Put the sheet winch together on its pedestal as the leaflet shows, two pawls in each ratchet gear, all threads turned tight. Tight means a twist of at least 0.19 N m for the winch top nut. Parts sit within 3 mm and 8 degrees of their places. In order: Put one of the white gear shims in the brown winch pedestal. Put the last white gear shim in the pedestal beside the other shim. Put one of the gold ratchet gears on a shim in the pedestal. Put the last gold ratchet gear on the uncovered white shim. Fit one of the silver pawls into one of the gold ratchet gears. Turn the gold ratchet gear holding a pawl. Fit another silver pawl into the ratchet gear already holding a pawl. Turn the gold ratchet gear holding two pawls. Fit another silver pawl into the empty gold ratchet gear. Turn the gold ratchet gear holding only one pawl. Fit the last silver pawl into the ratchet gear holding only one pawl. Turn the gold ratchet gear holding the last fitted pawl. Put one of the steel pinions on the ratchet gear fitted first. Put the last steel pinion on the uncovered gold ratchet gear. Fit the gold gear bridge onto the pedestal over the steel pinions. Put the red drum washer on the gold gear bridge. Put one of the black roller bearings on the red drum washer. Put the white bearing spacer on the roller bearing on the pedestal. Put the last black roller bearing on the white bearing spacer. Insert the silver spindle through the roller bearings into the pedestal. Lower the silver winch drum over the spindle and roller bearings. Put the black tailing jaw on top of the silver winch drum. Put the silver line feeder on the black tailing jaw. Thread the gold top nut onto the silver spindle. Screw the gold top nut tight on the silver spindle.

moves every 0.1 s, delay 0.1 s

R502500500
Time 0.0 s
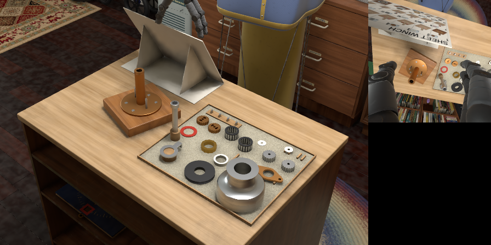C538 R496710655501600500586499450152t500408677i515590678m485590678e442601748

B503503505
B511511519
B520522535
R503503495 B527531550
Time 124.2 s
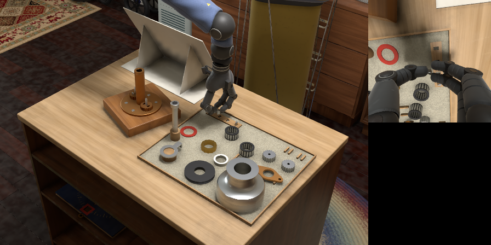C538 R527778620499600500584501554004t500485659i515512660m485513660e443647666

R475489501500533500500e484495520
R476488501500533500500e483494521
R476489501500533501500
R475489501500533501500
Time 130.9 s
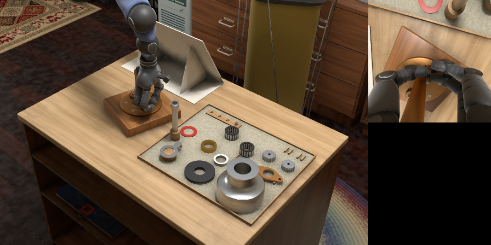C538 R468775621500600500450500413004t500485659i515512660m485513660e419649707

Rt500499500m500499500
Rt500498500i500502500m500502500
Rt500497500i500503500m500503500
Rt500494500i500507500m500506500
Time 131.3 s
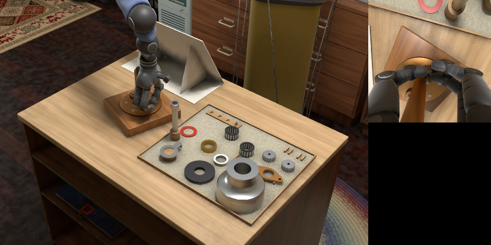C538 R468775621500600500450500413007t500484659i515513660m485514660e419649707

Rt500487500i500514500m500513500
Rt500483501i500517500m500517500
Ri500514500
hold
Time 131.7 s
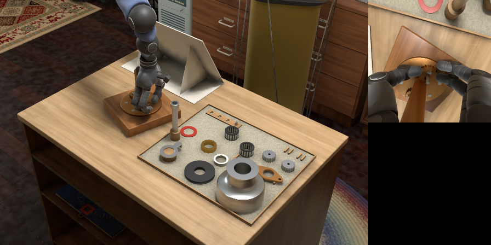C538 R468775621500600500450500413040t500467660i515530660m485530661e419649707

hold
R501499501
R501497501t500500499
R501494500500502500500
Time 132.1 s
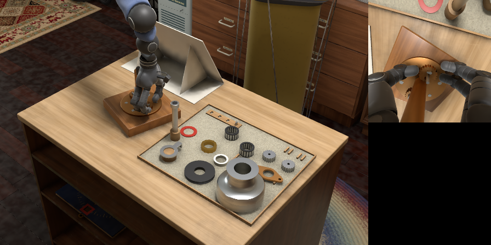C538 R468775621500600500450500413045t500465660i515533660m485533661e419648708

R501493500500505500500
R500494500500508500500
R498497500500513500500
R498501500500514501500e500499500
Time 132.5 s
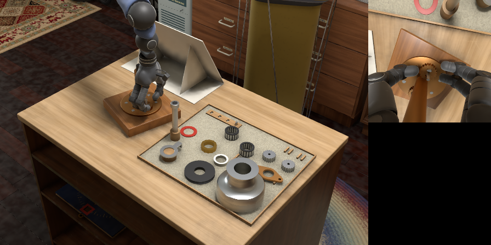C538 R468772621500600500440500420045t500465659i515533660m485533661e419648708

R499505501500512501500
R500508501500508500500
R500512501500504500500
R501513501
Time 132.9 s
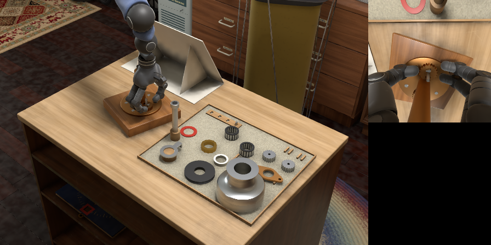C538 R467776621500600500430500429045t500465659i515533660m485533661e419649708

R501511501
R502506502
R505502504
R505500505
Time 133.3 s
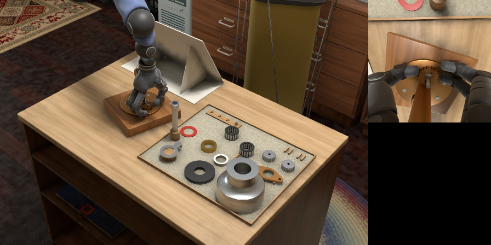C538 R468779621500600500430500429045t500465659i515533660m485533661e419651707

R504500504
Rm500499499
Rm500497499
R503500500
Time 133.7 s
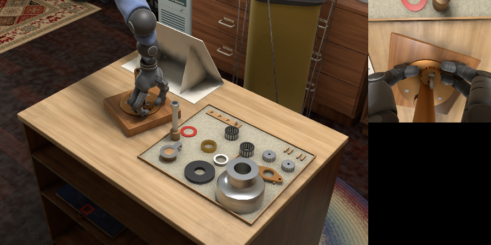C538 R468779622500600500430500428046t500465659i515533660m485536661e419651708

R505500498m500496499
R508500497
R509500498m500495498
R509500499
